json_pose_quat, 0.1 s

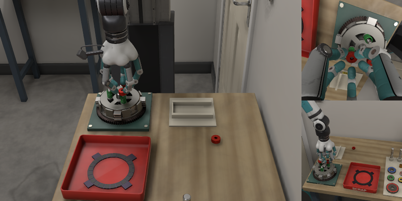R 503 5 971, 0 0 -100, -80 60 0, 31, tips 0 -27 146, 21 -7 145, 13 18 146, -13 18 146, -21 -7 146. Base. Camera 1372 173 1562, -80 -8 -59, -7 100 -5
{"arm": {"position": [0.503, 0.005, 0.971], "rotation": [0.001, 0.445, -0.896, 0.001], "gripper": 0.031, "thumb": [0.000, -0.027, 0.146], "index": [0.021, -0.007, 0.145], "middle": [0.013, 0.018, 0.146], "ring": [-0.013, 0.018, 0.146], "little": [-0.021, -0.007, 0.146]}, "base": [0.000, 0.000, 0.000]}

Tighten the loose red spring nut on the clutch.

{"arm": {"position": [0.503, 0.004, 0.970], "rotation": [-0.001, 0.541, -0.841, 0.000], "gripper": 0.025, "thumb": [0.000, -0.022, 0.144], "index": [0.015, -0.004, 0.143], "middle": [0.009, 0.012, 0.143], "ring": [-0.009, 0.012, 0.143], "little": [-0.015, -0.004, 0.143]}}
